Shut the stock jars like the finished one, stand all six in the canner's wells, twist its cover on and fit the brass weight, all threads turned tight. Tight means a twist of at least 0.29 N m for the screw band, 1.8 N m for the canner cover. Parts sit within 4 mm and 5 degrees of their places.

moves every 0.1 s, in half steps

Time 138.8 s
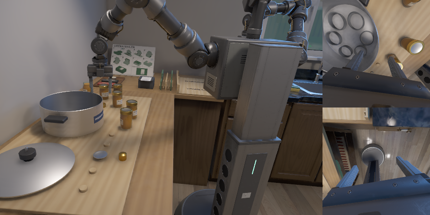C521 R633542596499600499598501519110e696464595 L434580495500600500596500529072e478470470

L519500366500436500500
L521504365498436501500
L525506368497438499500
L528512368499438498500
L529518370500438500500
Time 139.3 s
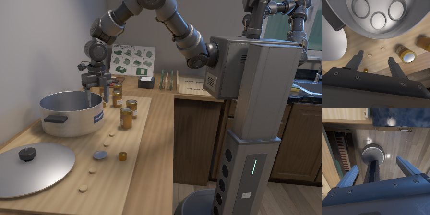C521 R633542596499600499598501519110e696464595 L440581460500600500564500577072e490472452

L532528375500440500500
L534536379498442501500e525526455
L532548391497448499500e515532461
L527556408497456499500e509544460
L521566432500466500500
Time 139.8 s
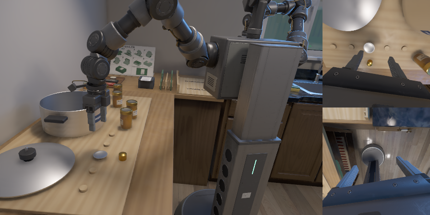C521 R633542596499600499598501519110e696464595 L447590433500600500524500597072e497481439

L513568455500478500500
L507560475498488501500
L504544491
L501524497
hold
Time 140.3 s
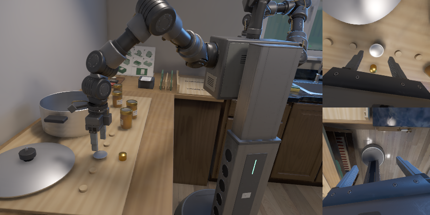C521 R632542596499600499598501519110e696464595 L450605424500600500510500600072e495491434

L500500500500500500500
hold
L500502500
L503514501
L504530502
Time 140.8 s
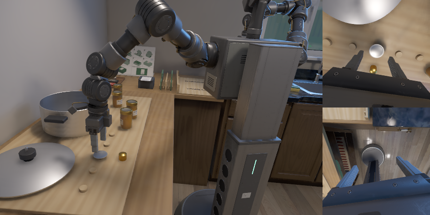C521 R633542596499600499598501519110e696464595 L450606424500600500510500600072e495492434

L504544502
L501550502
L500540500
L500524500500500500468
L500510500
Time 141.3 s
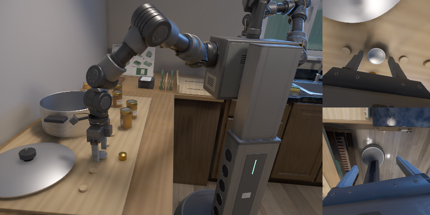C521 R632542596500600499598501519110e696464595 L450617424500600500510500600072e493499432

hold
hold
hold
hold
L502496499
L502480499
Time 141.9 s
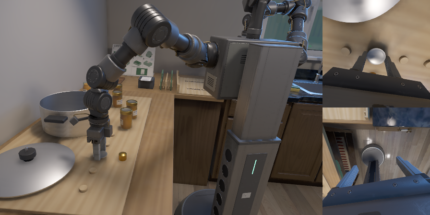C521 R632542596499600499598501519110e696464595 L450617424500600500510500600051e493499432

L501460502
L496432509502498499500
L489410518502496499500
L481400534499492498500
L471404554499488498500
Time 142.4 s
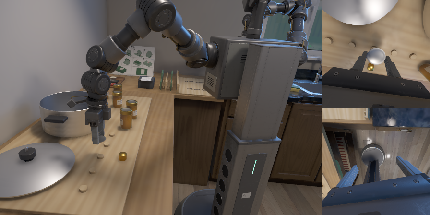C521 R633542596499600500598501519110e696464595 L448599428500600500507500600051e495486437

L460416574500484500500
L448426590502482499500e482464541
L440442604502480499500e468476544
L435456612500478500500
L434470617500476500500
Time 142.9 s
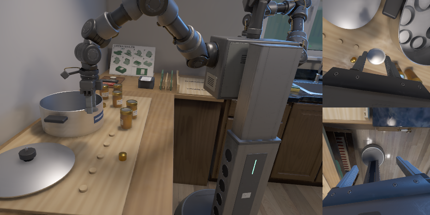C521 R633542596499600500598501519110e696464595 L435581451500600499490501600051e489476449

L431478621500474500500
L430484622501474502500
L431490621501476502500
L433494620502476499500
L431498621502474499500
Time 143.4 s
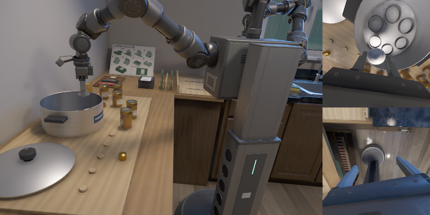C521 R632542596499600500598501519110e696464595 L419577480500600500470500595051e473479466

L431498621501474502500
L431496621499476503500
L431496621500476500500
L436496616500476500500
L443498605501478502500
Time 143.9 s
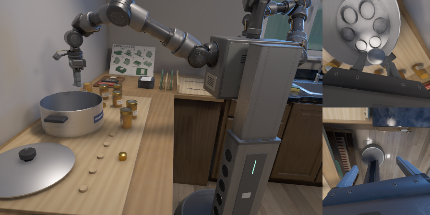C521 R633542596499600500598501519110e696464595 L400576514501600499447501585051e458489493

L448498590501482502500
L456496576501486502500
L467498559501490502500
L479498540501494502500
L489498518
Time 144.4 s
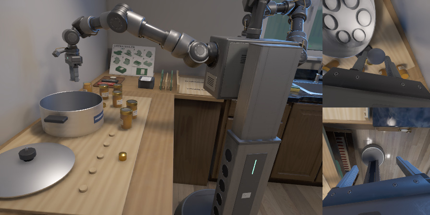C521 R632542596500600499598501519110e696464595 L390576532501600500437501578051e454496515

L496496505
L500498500
hold
B503500498
B513500491
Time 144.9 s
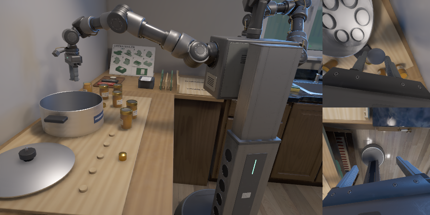C521 R632542596499600500598501519110e696464595 L389576532500600500437500578051e454496517

B529499480
L501500509 B544499470
R503506517 B552498466
R503506512 L502500515 B554498465
L502498503 B548499467
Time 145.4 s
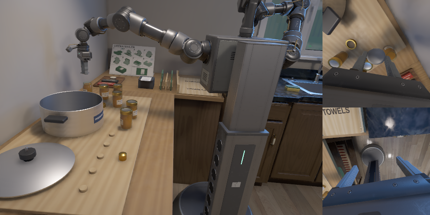C521 R639542615500600499600501508110e703464607 L390576578500600500446501584051e454496554

B535499477
B518500487
L500498484
L498498485
hold
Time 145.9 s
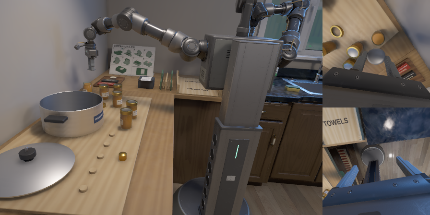C521 R643542623499600499600501504110e705464612 L393576596500600500449500586051e454496570

R499500503
hold
hold
hold
hold
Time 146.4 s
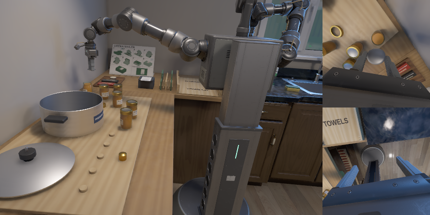C521 R643542623499600499600501504110e705464612 L393576596500600500449500586051e454496570

hold
hold
L499518503
L498534501
L497544499
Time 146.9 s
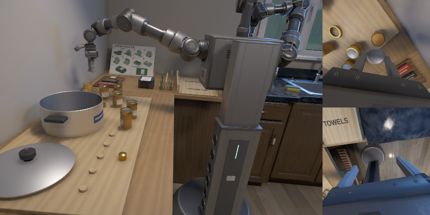C521 R643542622499600499600501504110e705464612 L393578596500600500449500586051e454498570

L497542499
L500528500
hold
hold
hold
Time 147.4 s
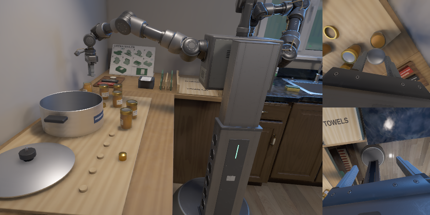C521 R643542622499600500600501504110e705464612 L392585596500600500449500586051e453501570

L485508490
L472522484
L467542480
L470550485
L482544489
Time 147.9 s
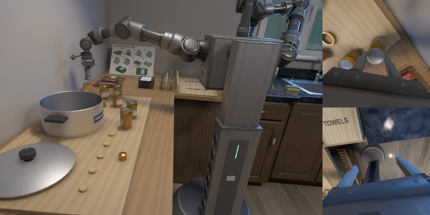C521 R642542622499600500600501504110e705464612 L386592593501600500449501586051e451509572

L494528497501500502510
L500512500501500502507
hold
hold
L500496500
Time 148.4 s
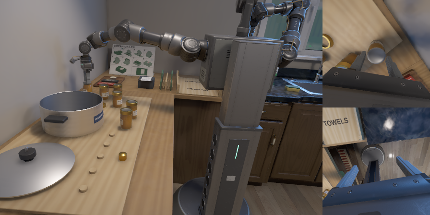C521 R643542622499600500600501504110e705464612 L386596592500600500449500586058e450512571

L500486500
L502472499500500500520
L508466491
L517466481500498500500
L527476466500496500500
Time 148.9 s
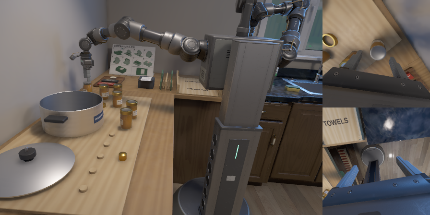C521 R643542622499600499600501504110e705464612 L387590590500600500449500586078e451507569

L534484455500496500500
L539490447499496498500
L539494447499496498500
L541498446499496498500e507470420
L545500446500496500500e514458425
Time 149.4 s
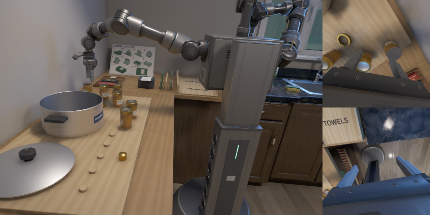C521 R643542622499600499600501504110e705464612 L396588578500600500446500584078e450499549

L548500440498494501500e522450430
L560506424500492500500e527452419
L568516410499492498500
L567530412501492497500
L556540426500494500500
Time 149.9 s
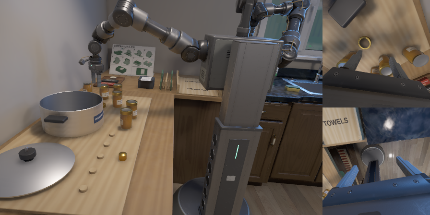C521 R643542622499600499600501504110e705464612 L411591558500600500441500581078e457489527

L540550449500496500500
L527554466499496498500
L515550482
L507538492
L501520497
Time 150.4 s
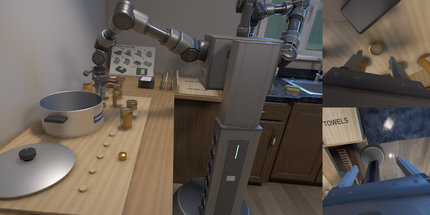C521 R643542622499600499600501504110e705464612 L418602550500600500438500579078e457493521

hold
hold
hold
L503512501
L503526501
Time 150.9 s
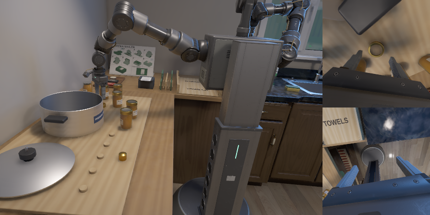C521 R643542622499600500600501504110e705464612 L418605550500600500439500579078e457494521

L503544501
L500554500
L500552500
L501544502
L500528500
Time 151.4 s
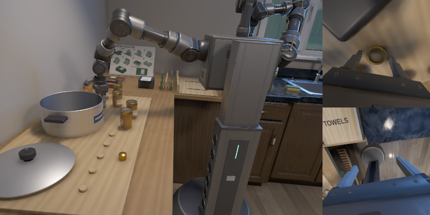C521 R643542622499600500600501504110e705464612 L418616550501600500439500579078e453501523

L500514500499500503468
hold
hold
L500500500
hold
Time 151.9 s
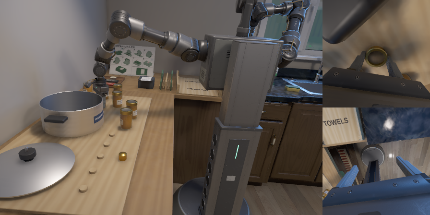C521 R643542622499600500600501504110e705464612 L418619550499600500439500579058e453503524

hold
L500498500
L500484500
L500462500
L498428501500494500500
L495404507502486499500
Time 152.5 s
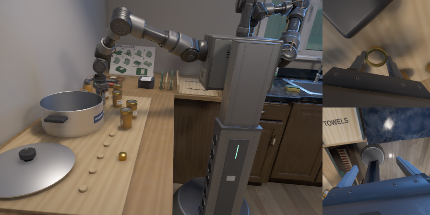C521 R642542622500600500600500504110e705464612 L418611550499600499438500578058e455498522

L488398516502470499500
L478410526500452500500
L467430535499434498500
L462448543499422498500
L456464548500410500500
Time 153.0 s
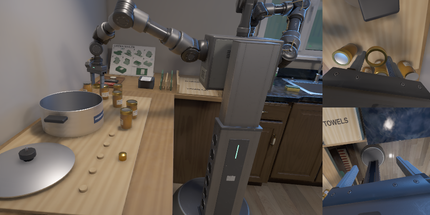C521 R643542622499600500600501504110e705464612 L412590557500600500409500542058e457491524

L456474551500404500500
L456484551500404500500
L456492551500402500500
L456500551500402500500e476540567
L456502551500404500500e480538577
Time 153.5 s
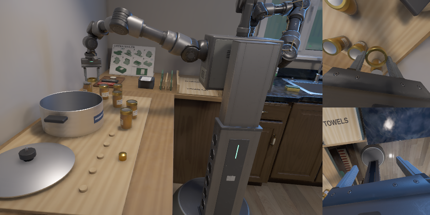C521 R643542622499600500600501504110e705464612 L401586569500600500406500465058e451500538

L461502544500416500500e485536574
L467504538500428500500e492530570
L471502533501436502500e499510566
L469500534501436502500e504502567
L467500535501432502500e507500572
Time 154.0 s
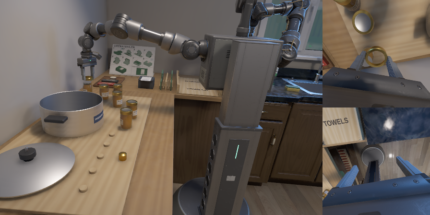C521 R643542622499600500600501504110e705464612 L391587580501600500455500411058e449506557

L467502538500430500500e508510574
L465502539500426500500e508526574
L463502540500426500500e506542566
L470502531500438500500e504546551
L482502520500458500500e505536532
